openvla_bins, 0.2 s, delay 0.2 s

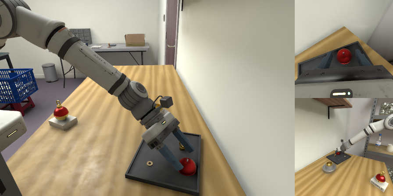R 101 162 477, 64 75 -13, -57 36 -74, 69. Camera 1272, -1 -90 -43

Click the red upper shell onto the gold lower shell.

129 131 129 128 128 128 159
